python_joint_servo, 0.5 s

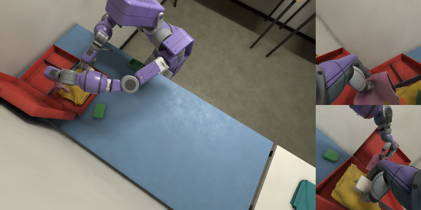R joints 41 47 -21 141 16 -71 34, 483 -171 918, 43 0 -91, 87 26 41, 40, tips 15 17 124, 21 72 125, 4 72 125, -12 73 122. L joints 109 0 -59 52 82 -50 -22, 663 -169 1017, 15 -34 -93, -44 82 -37, 4, tips 15 -32 124, 21 -50 125, 9 -51 127, -13 -48 122. Torso joints 380. Base. Camera 570 526 1899, -27 -20 -94, -75 65 8
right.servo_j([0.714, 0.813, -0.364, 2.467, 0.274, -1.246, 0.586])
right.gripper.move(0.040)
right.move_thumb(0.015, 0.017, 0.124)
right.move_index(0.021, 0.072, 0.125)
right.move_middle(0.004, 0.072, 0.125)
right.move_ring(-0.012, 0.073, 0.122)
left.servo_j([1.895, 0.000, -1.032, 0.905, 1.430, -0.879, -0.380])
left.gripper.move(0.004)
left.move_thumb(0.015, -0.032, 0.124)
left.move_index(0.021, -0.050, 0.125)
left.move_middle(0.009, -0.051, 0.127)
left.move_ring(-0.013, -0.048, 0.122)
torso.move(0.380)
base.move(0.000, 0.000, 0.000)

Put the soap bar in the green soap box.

right.servo_j([0.716, 0.812, -0.365, 2.467, 0.273, -1.248, 0.586])
right.gripper.move(0.025)
right.move_thumb(0.016, 0.036, 0.120)
right.move_index(0.021, 0.062, 0.123)
right.move_middle(0.004, 0.067, 0.124)
right.move_ring(-0.013, 0.070, 0.121)
left.servo_j([1.894, 0.002, -1.032, 0.907, 1.431, -0.879, -0.381])
left.gripper.move(0.000)
left.move_thumb(0.019, -0.065, 0.110)
left.move_index(0.019, -0.030, 0.116)
left.move_middle(0.005, -0.039, 0.120)
left.move_ring(-0.013, -0.047, 0.122)
base.move(0.035, -0.066, -0.025)
